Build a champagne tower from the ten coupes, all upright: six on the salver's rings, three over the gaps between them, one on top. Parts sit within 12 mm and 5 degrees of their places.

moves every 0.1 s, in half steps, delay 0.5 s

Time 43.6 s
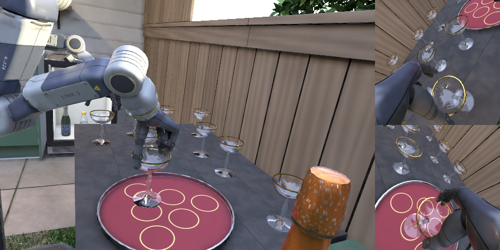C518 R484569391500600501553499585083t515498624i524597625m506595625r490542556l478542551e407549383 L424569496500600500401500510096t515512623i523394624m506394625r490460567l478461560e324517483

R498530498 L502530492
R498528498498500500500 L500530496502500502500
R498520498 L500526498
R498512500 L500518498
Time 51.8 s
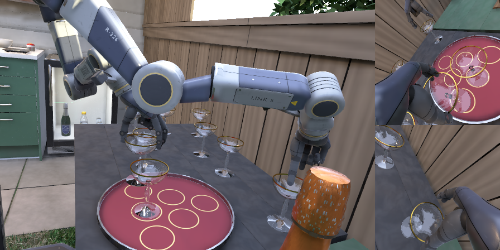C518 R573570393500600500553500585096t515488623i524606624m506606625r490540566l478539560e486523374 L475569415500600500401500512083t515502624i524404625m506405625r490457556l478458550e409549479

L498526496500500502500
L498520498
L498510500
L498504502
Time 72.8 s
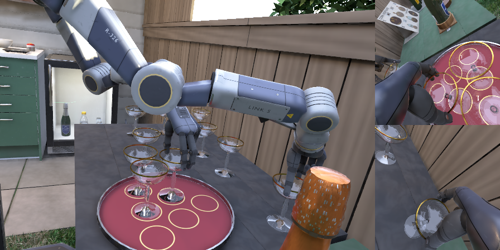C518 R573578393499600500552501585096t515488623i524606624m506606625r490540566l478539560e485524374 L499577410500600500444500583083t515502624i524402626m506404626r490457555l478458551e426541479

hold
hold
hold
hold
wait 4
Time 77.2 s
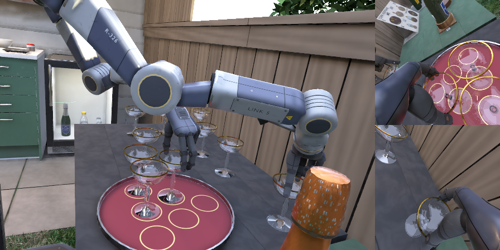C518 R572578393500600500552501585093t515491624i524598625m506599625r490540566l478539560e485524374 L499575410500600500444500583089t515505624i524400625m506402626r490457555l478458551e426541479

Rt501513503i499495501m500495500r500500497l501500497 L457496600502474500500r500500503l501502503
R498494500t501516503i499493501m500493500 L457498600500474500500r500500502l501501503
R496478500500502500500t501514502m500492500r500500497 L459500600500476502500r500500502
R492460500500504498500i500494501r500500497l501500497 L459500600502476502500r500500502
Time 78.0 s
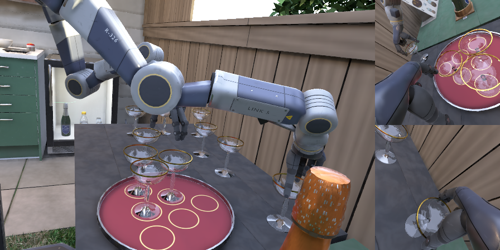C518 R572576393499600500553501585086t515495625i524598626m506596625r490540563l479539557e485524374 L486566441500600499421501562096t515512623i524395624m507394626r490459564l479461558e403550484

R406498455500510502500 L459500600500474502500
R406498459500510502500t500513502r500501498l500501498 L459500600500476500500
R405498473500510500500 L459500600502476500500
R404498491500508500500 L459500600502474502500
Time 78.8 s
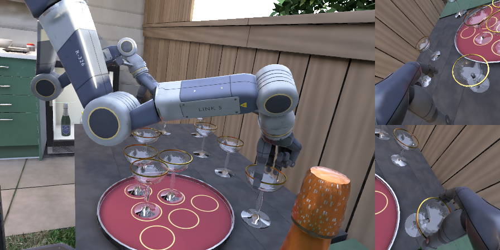C518 R546569381501600499563500578086t515495625i524597626m506595625r491540557l479540552e459545372 L470566482500600499404500530096t515512623i524395624m507394626r490460566l478461560e382552473

R423498518 L459502598500474500500
R445500513500504500500 L461506592500476500500
R472500509 L470514569502480502500
L482520541502486502500
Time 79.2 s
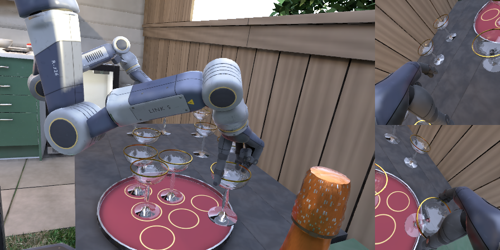C518 R525569383501600500568499573086t515495625i524597626m506595625r490542556l478541551e439551376 L461566504500600499400500510096t515512623i524395624m507394626r490460566l478461560e382552471

R498500498 L491514518502492500500
hold
R498498498
L498500498500500500500
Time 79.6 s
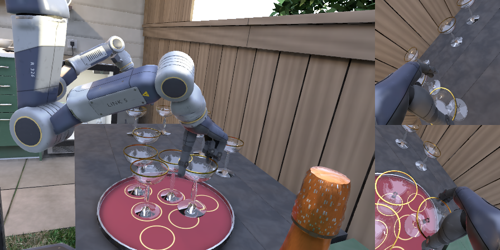C518 R510569387501600500572500569086t515495625i524597626m506595625r490542556l478541551e426552379 L453567524500600499400500491096t515512623i524395624m507394626r490460566l478461560e385552473

hold
hold
R498500500
L500500498
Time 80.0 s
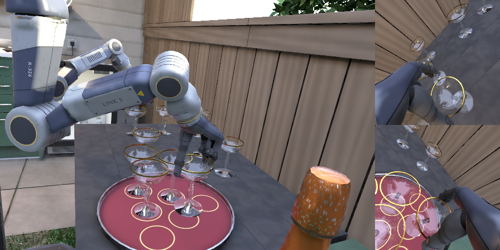C518 R509569386501600500572500569086t515495625i524597626m506595625r490542556l478541551e426552379 L452569528500600500401500486096t515512623i524395624m507394626r490460566l478461560e385552473

R498500498
hold
hold
L498498500
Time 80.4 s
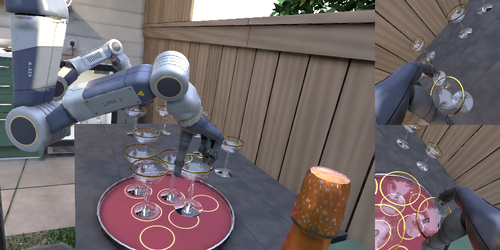C518 R509569387501600500572500569086t515495625i524597626m506595625r490542556l478541551e426552379 L452570528500600500401500486096t515512623i524395624m507394626r490460566l478461560e385552473

R498498500
Rt499512502r500501500l500501500
hold
hold
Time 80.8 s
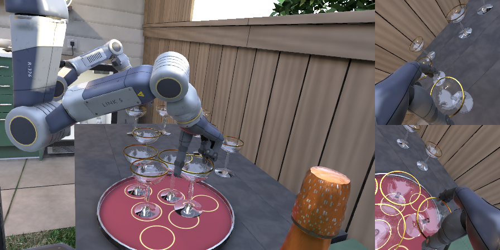C518 R509569386501600500572500569086t515495625i524597626m506595625r490542556l478541551e426552379 L452570528500600500401499486096t515512623i524395624m507394626r490460566l478461560e385552473

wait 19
Rt501512502
hold
R498502500
R496514502500500502500
R494524504
R494528504500500502500
R494526502
R494518500
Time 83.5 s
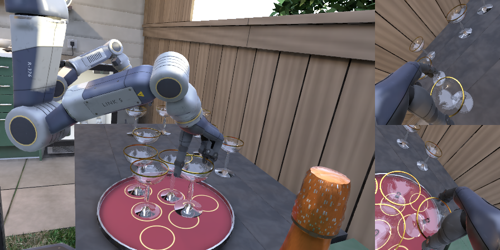C518 R509569386501600500572500569086t515495625i524597626m506595625r490543556l478542551e426552379 L452570528500600500401500486096t515512623i524395624m507394626r490460566l478461560e385552473

R496510500498500500500
R498504500
hold
Rt499511502i499494501
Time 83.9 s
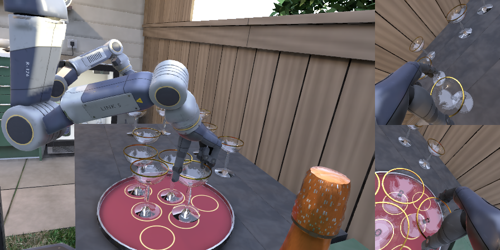C518 R509575387499600500572501569086t515495625i524597626m506595625r490543556l478542551e423552379 L452570528500600500401500486096t515512623i524395624m507394626r490460566l478461560e385552473

hold
hold
hold
hold
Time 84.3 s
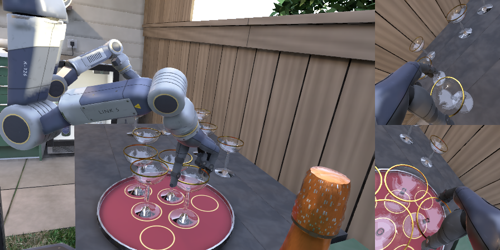C518 R508577387499600499572502569086t515495625i524597626m506595625r490543556l478542551e422552379 L452570528500600500401500486096t515512623i524395624m507394626r490460566l478461560e385552473

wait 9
Rt498512502i500495501m501493500
hold
hold
hold
hold
hold
hold
hold
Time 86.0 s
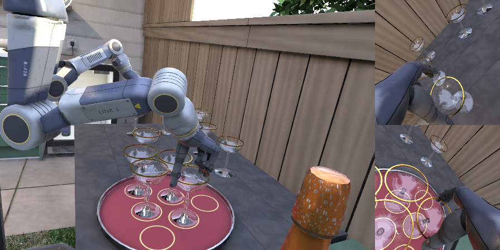C518 R508577387499600499572502569086t514494625i524597626m506595625r490543556l478542551e422552379 L452570528500600500401500486096t515512623i524395624m507394626r490460566l478461560e385552473

Rt500512502m499492500
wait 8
Rt501511502i499495501
hold
hold
hold
hold
Rt500506501i500497500m500496500
Rt499500500i500499500m500499500
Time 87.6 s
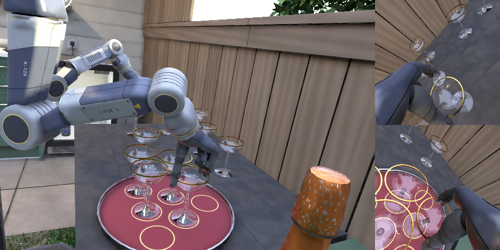C518 R508577387499600499572502569086t515494625i524597626m506595625r490543556l478542551e422552379 L452570528500600500401500486096t515512623i524395624m507394626r490460566l478461560e385552473

Rt500499500i500502500m500502500
R498498500t500498499i500503500m500503500
R498480500t500497499i500503500m500504500
R498460502500498500500t500497499i500504499m500509500r500499502l500499501
R491452514500494500500t500497499i500505499r500499504l501498505
R480458533502490500500t500498500l500499503
R467472560502486500500t500498500r500499506l501499505
R456486582500482500500r500499505l501499504
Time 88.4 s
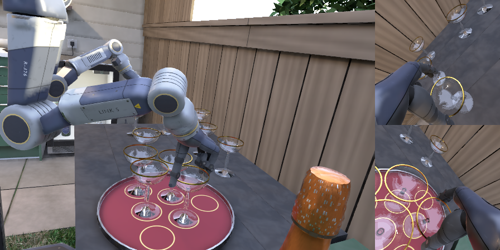C518 R508575387498600499572502569092t515492624i524600626m506598625r490543556l478542551e423552379 L452570528500600500401500486096t515512623i524395624m507394626r490460566l478461560e385552473

R451496590500482500500r500499505l501499504
R451498592502482500500i500501500r500500502
R449498594502482500500r500500501l500500501
R449500592502482500500r500500501l500500501
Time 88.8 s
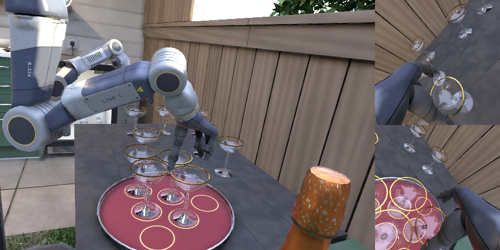C518 R504567395499600499567501574096t515488623i524605624m506606625r490541561l478540555e424552379 L452570528500600500401500486096t515512623i524395624m507394626r490460566l478461560e385552473

R451500592502482500500
R451498592502482500500
R451498592502482498500
R449500592502482498500
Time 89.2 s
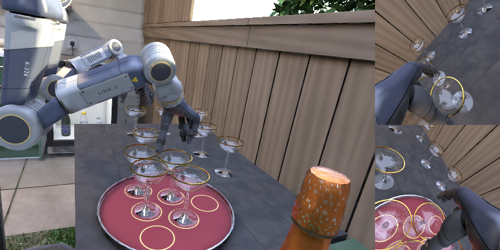C518 R492566418499600499554501584096t515488623i524605625m506606625r490541565l479539559e418552377 L452570528500600500401500486096t515512623i524395624m507394626r490460566l478461560e385552473

R451500590502482500500
R456504582500482500500
R467514558500486500500
R480522533502490500500
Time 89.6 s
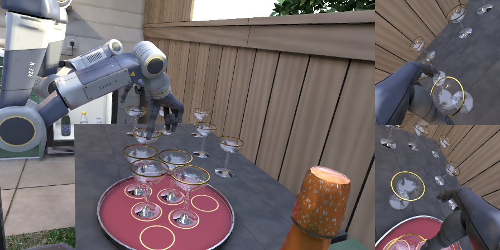C518 R483566435499600499544501590096t515488623i524605625m506606625r490540566l479539560e419552375 L452570528500600500401500486096t515512623i524395624m507394626r490460566l478461560e385552473

R491514514
R496504502
hold
hold
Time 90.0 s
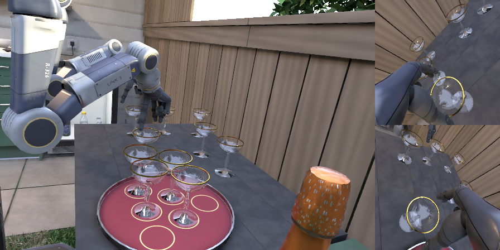C518 R474568453499600499532501595096t515488623i524605625m506606625r490540566l479539560e426552375 L452570528500600500401500486096t515512623i524395624m507394626r490460566l478461560e385552473

hold
hold
hold
R500498496
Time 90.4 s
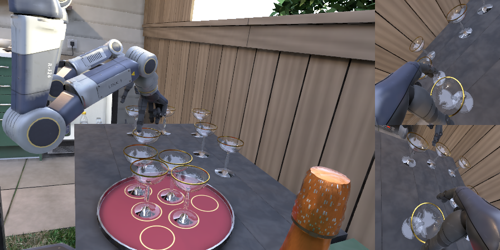C518 R473570455499600500530500595096t515488623i524605625m506606625r490540566l479539560e425552375 L452570528500600500401500486096t515512623i524395624m507394626r490460566l478461560e385552473

hold
hold
hold
hold
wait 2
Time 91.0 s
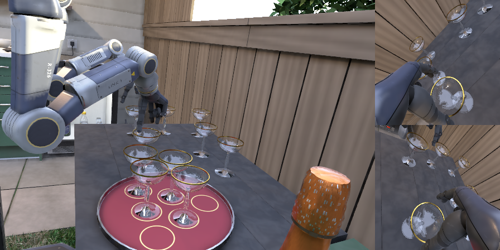C518 R474570454499600500530500595096t515488623i524605625m506606625r490540566l479539560e425552375 L452570528500600500401500486096t515512623i524395624m507394626r490460566l478461560e385552473

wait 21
R498512500
R498524500
R498528498500500498500
R498530498
R498524498
R500516498
R498508498
R498502500
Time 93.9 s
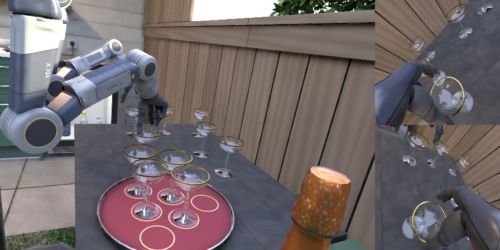C518 R474574454500600500530500595096t515488623i524605625m506606625r490540566l479539560e423552374 L452570528500600500401500486096t515512623i524395624m507394626r490460566l478461560e385552473

hold
hold
hold
hold
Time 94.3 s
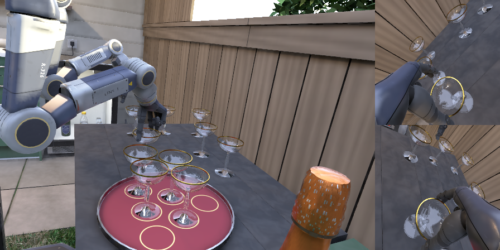C518 R474578454500600500530500595096t515488623i524605625m506606625r490540566l479539560e421552373 L452570528500600500401500486096t515512623i524395624m507394626r490460566l478461560e385552473

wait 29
Rt500510502i500495501m501495500
Ri500495501
R498500498500498500500i500496500m500495500
R498500498t500501500i500504499m500495500
Rm500495500
Rm500495500
Rm500495500
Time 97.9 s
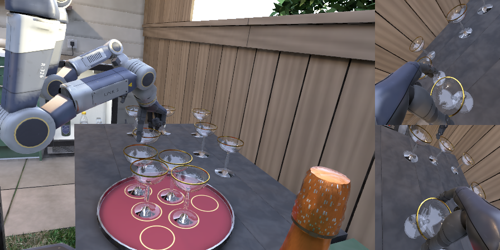C518 R473578455500600500530500595092t515493624i524600626m507602625r490540566l479539560e421552374 L452570528500600500401500486096t515512623i524395624m507394626r490460566l478461560e385552473

Rm500495500
Rt500507501i500498501m500498500r500500499
Rt500514502i500495501m500496500r500500497l500500497
Rt500518502i499493502m500494500l501500497
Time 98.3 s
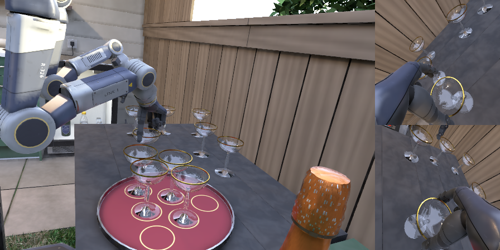C518 R473578454500600500530500596091t515493624i524604625m506596625r490540566l479539560e421552374 L452570528500600500401500486096t515512623i524395624m507394626r490460566l478461560e385552473

R500494498t500515502m500492500r500500497
R500476498500506500500t500514501i500494502m500489500r500500497l501501497
R500452500500510500500
R498426500500516500500r500500497l500500498
R498404498500522498500r500500497l500500498
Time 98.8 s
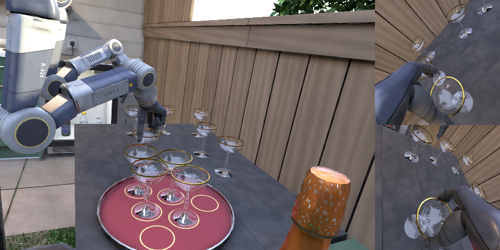C518 R473578454500600500530500596086t515498625i524601626m506597625r490540563l479539557e421552374 L452570528500600500401500486096t515512623i524395624m507394626r490460566l478461560e385552473

R502394494500526500500
R507394488500526500500i499495501m500491499r500501497l500501498
R519402475500526500500
R534414460500526500500
